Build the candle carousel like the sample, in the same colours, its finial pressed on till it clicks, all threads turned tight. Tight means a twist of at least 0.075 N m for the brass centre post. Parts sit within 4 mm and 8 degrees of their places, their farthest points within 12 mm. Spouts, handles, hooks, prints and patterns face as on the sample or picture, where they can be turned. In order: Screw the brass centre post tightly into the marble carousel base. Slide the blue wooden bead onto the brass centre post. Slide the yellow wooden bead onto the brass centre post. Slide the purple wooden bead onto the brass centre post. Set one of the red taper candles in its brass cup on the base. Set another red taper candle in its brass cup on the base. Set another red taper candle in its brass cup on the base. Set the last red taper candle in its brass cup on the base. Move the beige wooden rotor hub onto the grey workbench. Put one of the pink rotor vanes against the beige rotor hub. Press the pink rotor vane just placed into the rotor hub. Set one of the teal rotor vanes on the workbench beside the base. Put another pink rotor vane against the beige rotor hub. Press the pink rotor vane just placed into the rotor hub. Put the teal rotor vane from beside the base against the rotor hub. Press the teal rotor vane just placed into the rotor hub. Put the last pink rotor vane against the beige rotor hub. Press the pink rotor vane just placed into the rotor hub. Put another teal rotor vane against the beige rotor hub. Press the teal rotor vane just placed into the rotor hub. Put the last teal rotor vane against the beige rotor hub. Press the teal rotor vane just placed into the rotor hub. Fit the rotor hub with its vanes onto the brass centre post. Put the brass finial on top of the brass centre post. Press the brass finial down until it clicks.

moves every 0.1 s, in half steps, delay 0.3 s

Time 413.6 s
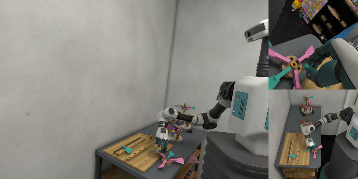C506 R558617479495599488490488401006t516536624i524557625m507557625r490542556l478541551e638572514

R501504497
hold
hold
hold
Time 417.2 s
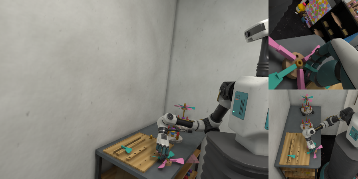C506 R558625476489598487499486401007t516535624i524557626m506557625r490543556l478541551e639579505

Rt500501500i500502500r500500501
hold
R499494498m500501500
R499482498
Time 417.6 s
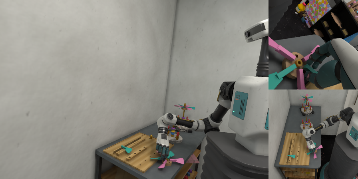C506 R558625476489598486499486401012t516533624i524559626m506560625r490543556l478541551e639579506

R501472497t500495500i500506500m500506500r500499501l500499501
R502474489499502496500t500486500i500514500m500514500r500500503l500499503
R505484482500506493500t499486500r500498506l501498506
R504490476501508490500r500499504
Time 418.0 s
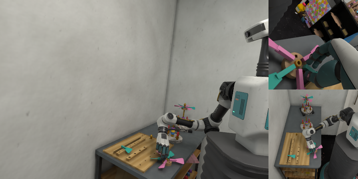C506 R558624476489598487499486401012t516534624i524561626m506561625r490543556l478541551e639578507

R505496475500508488500
R505496475498506489500r500500502l500500502
R506498480499506491500l500500502
R502498489r500500502
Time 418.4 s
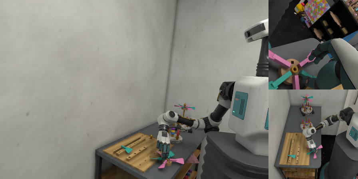C506 R559620474493599487495487401039t515521624i524574626m506574625r490541561l479539556e639578506

R501498494501500497500r500500502l500500502
hold
R499498498
Rr500499501
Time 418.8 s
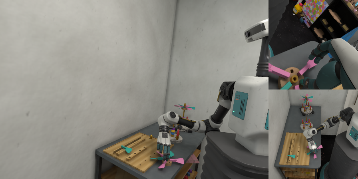C506 R560620470498599487490486401041t515519624i524575626m506575625r490541563l479539558e639581503

R498502497
R498508494r500499501
R497510495
R496510498
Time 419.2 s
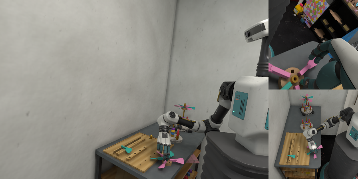C506 R560620470499599487490487401041t515519624i524575626m506575625r490541565l478539559e638581502

R497510499
hold
hold
Rt498499501
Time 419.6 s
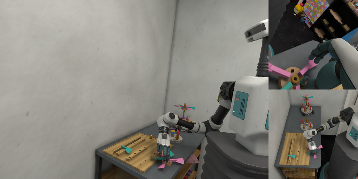C506 R560622469499599487490487401040t516520624i524575626m506575625r490540566l478539559e638582500

Rt497498501
hold
hold
Rt497498500
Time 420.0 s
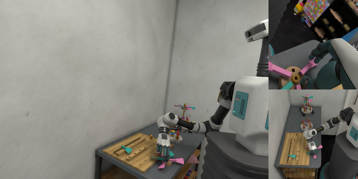C506 R560622470499599487490487401039t517520624i524575626m506575625r490540566l478539559e638583500

hold
Rt496497500
R499508498
R499514498
R499518498t496497500
R499520498497500499500
R497522499
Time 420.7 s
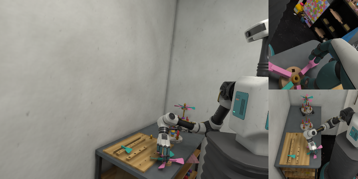C506 R560622470499599487490487401040t516520624i524575626m506575625r490540566l478539559e638583500

R497524499
Rt496496501
Rt495495501
hold
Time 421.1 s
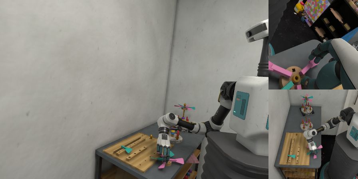C506 R560623470499599488490488401039t516521624i524575626m506575625r490540566l478539559e637583499

hold
R499518496t494494502
R498510497t494493502
R491494501494504499500
R478480507497508499500t497502501i500492500m500494500
R456464517499512498500t501513500i500487500m500488500
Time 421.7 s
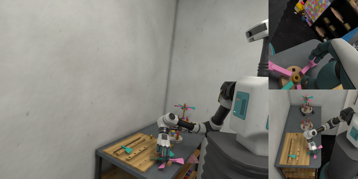C506 R560623470499599488490488401039t516520624i524575626m506575625r490540566l478539559e637583499

R438456526501518497500t503511499i500493500m500488500
R418462535502522496500t503510499i500494500m500494500
R403470542504526495500t502505498i500496499m500499499
R397478543504528495500t501508498i499494499m500499499r500500498l501500499
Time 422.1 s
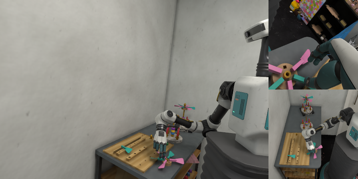C506 R553618472499599488483488402027t513524626i524566626m506567626r490540566l478539559e634582501

R395484544506530494500t500501499i500498499m500498499r499500500l501500500
R394490546506530494500t500503499i499498499m500496499r500500499l500500499
R396494546506528494500t500498501i500502500m500500501r500500501l500500501
R396498546506530494500t500501500i500499500m500501500l500500501
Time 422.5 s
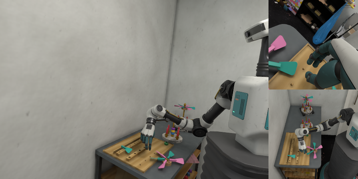C506 R533613482501599490464491407013t515533623i524560625m506563625r490540565l479539559e618581500

R398502545504530495500t500504499i500498499m500499499r500501498l500500498
R407506541505526497500t500499501i500501501m500500501r500500501l501500500
R423510536505522497500i500502501m500501501r500500501
R449510524503516498500l500500501
